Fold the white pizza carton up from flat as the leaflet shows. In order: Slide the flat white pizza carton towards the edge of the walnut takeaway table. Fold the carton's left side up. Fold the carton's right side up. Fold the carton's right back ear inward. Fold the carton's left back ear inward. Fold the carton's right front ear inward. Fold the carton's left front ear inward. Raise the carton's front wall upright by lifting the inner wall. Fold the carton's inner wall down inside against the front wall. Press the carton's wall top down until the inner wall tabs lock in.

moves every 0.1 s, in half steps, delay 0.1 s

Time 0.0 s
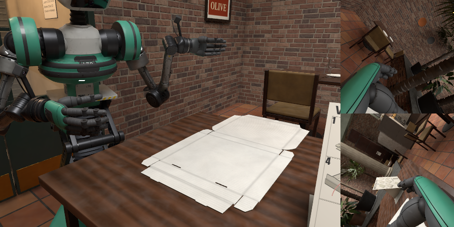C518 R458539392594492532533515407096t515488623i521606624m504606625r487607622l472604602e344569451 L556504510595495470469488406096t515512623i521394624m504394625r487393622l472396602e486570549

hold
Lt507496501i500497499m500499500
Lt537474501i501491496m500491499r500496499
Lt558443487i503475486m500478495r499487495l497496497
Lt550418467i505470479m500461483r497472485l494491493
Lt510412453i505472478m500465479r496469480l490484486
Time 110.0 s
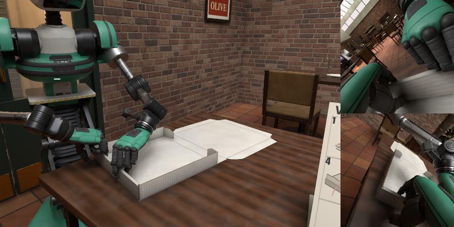C518 R441592425514597519582478553022t515523624i515576625m506544574r490540566l478539560e340551433 L467592401485595472548532582009t514471623i515437625m507455563r490457556l478458551e465553512

Ri501496500
hold
hold
Ri500496499
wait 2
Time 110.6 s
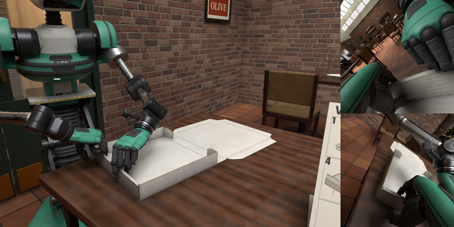C518 R441592425514597519582478553022t515523624i515575626m506544574r490540566l478539560e341551433 L467592401485595472548532582009t515471623i515437625m507455563r490457556l478458551e465553512

hold
hold
hold
hold
Ri500498500
hold
hold
hold
hold
hold
hold
Ri500498500
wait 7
Ri501499500
hold
hold
hold
R500500502498500502500i500499500
R503500512491504509500
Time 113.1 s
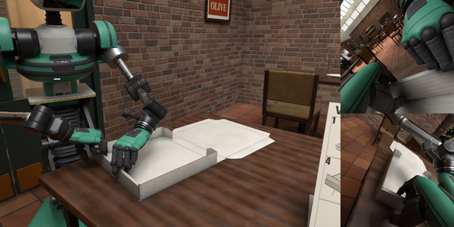C518 R441592425514597519582478553021t515523624i516575625m506544574r490540566l478539560e340551433 L467592401485595472548532582009t515470623i515437625m507455563r490457556l478458551e465553512

R504498522484508518500i499499500
R505498526478512522500
R507498525478512524500
R507500527478510524500i500498500
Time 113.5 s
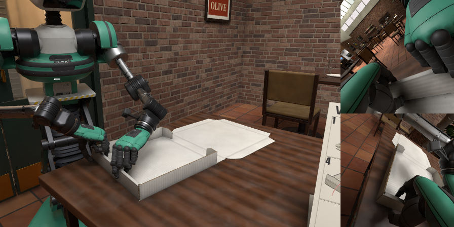C518 R441592428504600509586492550021t515523624i515574625m506544574r490540566l478539560e341549431 L467592401485595472548532582009t515470623i515437625m507455563r490457556l478458551e465553512

R507498525480510522500i500497500
R504498516487506513500i500497500
R501498506494502505500
Lt507475491
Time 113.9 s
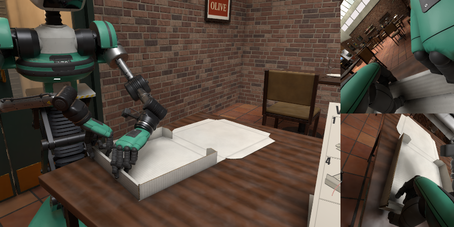C518 R442592432490599496589511544020t515523624i515572626m506544574r490540566l478539560e344547430 L467592401485595472548532582009t515470623i515437625m507455563r490457556l478458551e465553512

R500500500i500499500
Rt500502500i500497500
R500502500t500504500i500495500
Ri500494500
R500504500t500504500i500494500
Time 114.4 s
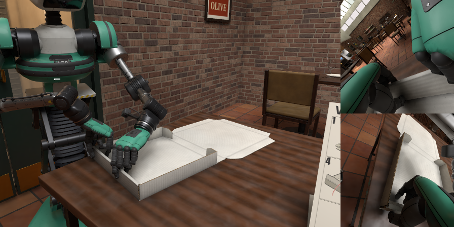C518 R442592432489599495589512544017t515525624i515569626m506544574r490540566l478539560e344547430 L467592401485595472548532582009t515470623i515437625m507455563r490457556l478458551e465553512

Rt500498500i500494500
R500504500t500498500i500494500
Ri500494500
Rt500501500i500497500
